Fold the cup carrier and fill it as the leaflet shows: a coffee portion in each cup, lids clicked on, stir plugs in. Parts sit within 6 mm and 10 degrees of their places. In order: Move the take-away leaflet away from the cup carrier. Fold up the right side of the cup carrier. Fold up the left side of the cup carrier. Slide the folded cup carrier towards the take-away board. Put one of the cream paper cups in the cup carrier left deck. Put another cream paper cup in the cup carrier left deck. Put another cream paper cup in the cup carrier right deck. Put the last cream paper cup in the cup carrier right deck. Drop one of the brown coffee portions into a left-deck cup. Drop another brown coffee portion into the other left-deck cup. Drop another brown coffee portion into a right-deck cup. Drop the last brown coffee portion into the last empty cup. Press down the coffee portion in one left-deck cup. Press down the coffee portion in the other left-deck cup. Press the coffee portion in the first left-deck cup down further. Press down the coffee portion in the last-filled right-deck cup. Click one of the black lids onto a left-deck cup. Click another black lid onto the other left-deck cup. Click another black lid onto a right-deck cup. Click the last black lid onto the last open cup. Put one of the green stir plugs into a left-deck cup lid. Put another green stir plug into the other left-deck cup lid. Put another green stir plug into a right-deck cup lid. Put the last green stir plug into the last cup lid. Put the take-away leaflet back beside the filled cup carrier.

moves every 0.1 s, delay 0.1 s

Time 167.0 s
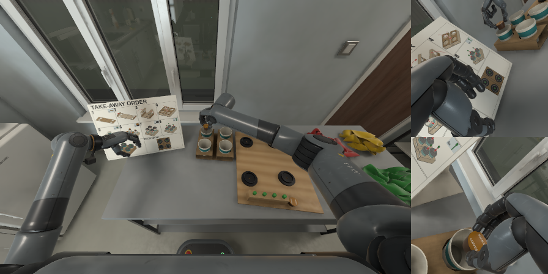C549 R505629388501600500439501579029t517524624i526570625m506569625r487542559e579574302 L419626343521597513440524423044t517483624i526423624m506423624r485423621e403605234 E500549

R501508501t501508498
R502515502t501507499m500496499
R502511501t501506499i500496499m500497499
hold
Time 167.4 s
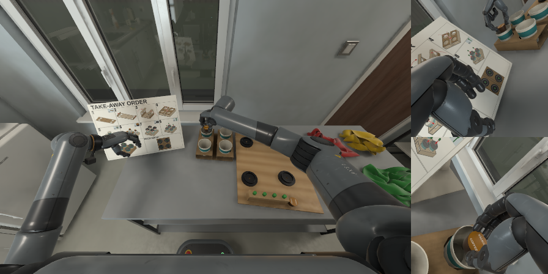C549 R505634388501600500439501579029t517524624i526569625m506569625r486543557e578576301 L419626343521597513440524423044t517483624i526423624m506423624r485423621e403605234 E500549

R500500500
hold
Rt500505499i500498500m500498499
R500499500t500502500i500499500m500499500
R500498500t500499500i500501500m500501500
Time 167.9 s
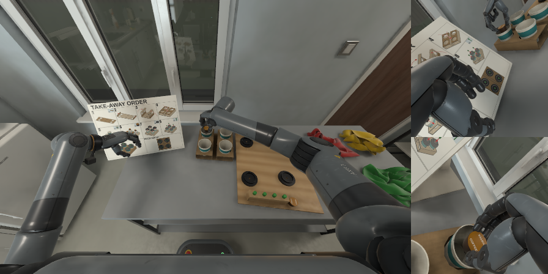C549 R505634388501600500439500579029t517523624i526570625m506569624r486543557e578576301 L419626343521597513440524423044t517483624i526423624m506423624r485423621e403605234 E500549

Rt500499500i500501500m500501500
R501497500t500498500i500502500m500502500
R504487500500502500500t500498500i500503500m500503500
R511477499500504500500t500495500i501506500m500506500r500499501
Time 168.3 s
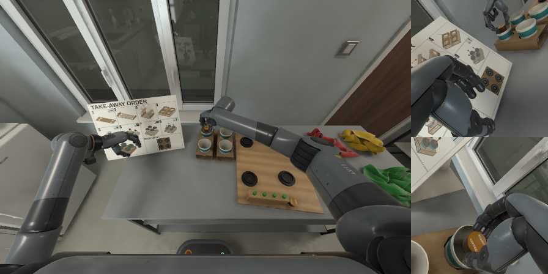C549 R505633388501600500439500579033t517522624i526571625m506571625r486543557e579576301 L419626343521597513440524423044t517483624i526423624m506423624r485423621e403605234 E500549

R529482498500509500500t500490500i501510500m500511500r500499505
R546494497500514500500t500489500i501510500m500511500r500499505
R554502497500517500500m500507500r500499506
R555506497500518500500t500497500r500499505e531501482
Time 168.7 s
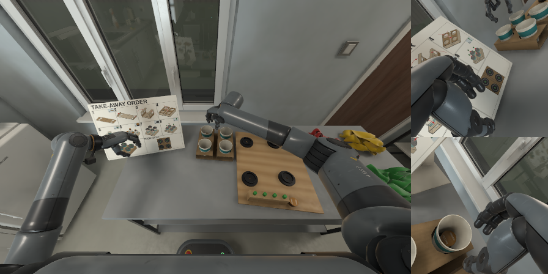C549 R517626388501600500450500587052t517513624i527581625m506581625r487542561e589575298 L419626343522597513440524423044t517483624i526423624m506423624r485423621e403605234 E500549

R554506497499518500500
R553506497499517500500
R553506497500517500500
R554506497500517500500
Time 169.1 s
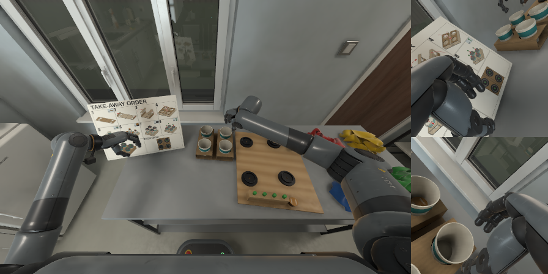C549 R541629387500600500475500597058t517510624i527584625m506584625r487541566e601575290 L419626343522597513440524423044t517483624i526423624m506423624r485423621e403605234 E500549

R555506497500518500500
R554506497500518499500
R553506497500517499500e515496485
R553506498500517500500e514494486
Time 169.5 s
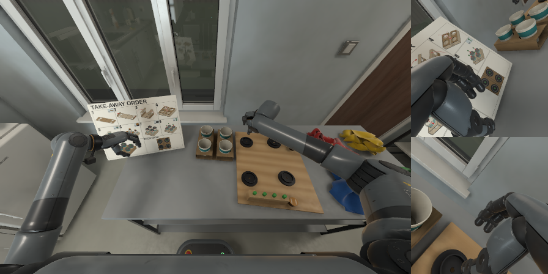C549 R565631385500600500503500600057t517510624i527584625m506584625r487541566e609576281 L419625343521597513440524423044t517483624i526423624m506423624r485423621e403605234 E500549

R554506497500517500500
R554505497500517500500
R554506497500518499500
R554506498500518499500
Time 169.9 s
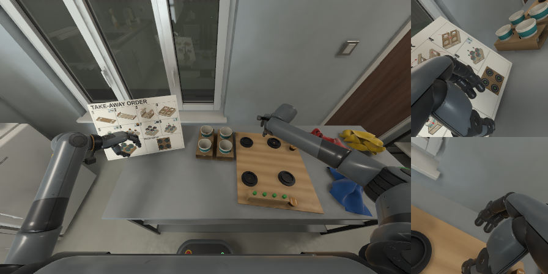C549 R592634384500600500532500595058t517510624i527584625m506584625r487541566e615575275 L419626343521597513440524423044t517483624i526423624m506423624r485423621e403605234 E500549

R554506497500517500500
R554505497500517500500e504497497
R553506497500518500500e501498500
R550506498500517499500e498500502
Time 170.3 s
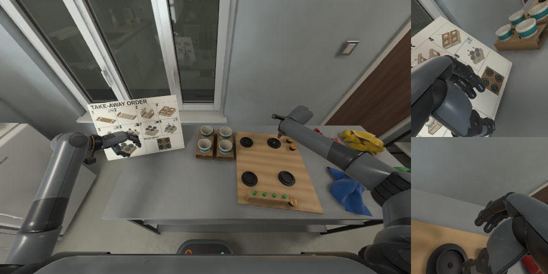C549 R613637383499600500553500585057t517510624i527584625m506584625r487541566e617574273 L419626343521597513440524423044t517483624i526423624m506423624r485423621e403605234 E500549

R535514498500511499500
R519518499500506499500
R507513499
R501504500
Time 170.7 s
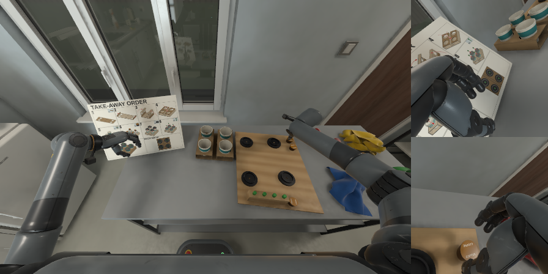C549 R629642382500600500568500574058t517510624i527584625m506584625r487541566e615576274 L419626343521597513440524423044t517483624i526423624m506423624r485423621e403605234 E500549

hold
hold
R500507498501500500500t500503500i500497500m500497500
R500515497t500509500i499492500m500492500
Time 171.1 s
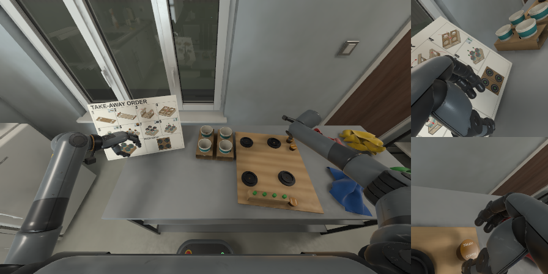C549 R630643382500600500568500573058t517510624i527584625m506584625r487541566e614576275 L419626343521597513440524423044t517483624i526423624m506423624r485423621e403605234 E500549

R500517498t500512500i499488500m500488500
R500513500t500511500i499488500m500488500
R500508499t500501500i500499500m500499500
Rt501507499i500497499m500497499r500500499
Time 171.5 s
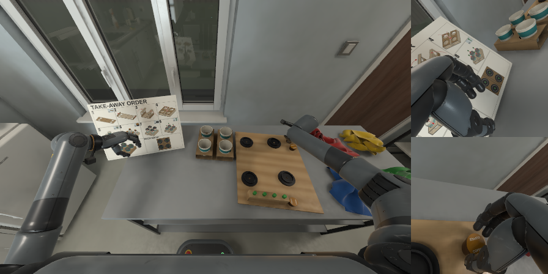C549 R630650381500600500568500573033t517522624i526571625m506571625r487541566e613579274 L419626343521597513440524423044t517483624i526423624m506423624r485423621e403605234 E500549

Rt500503500i500497500m500497500r500500501
Rt500503499m500497499r500499500
Rt500508498i500495499m500495499r500500498
Rt501514496i500494498m500494497r500500497
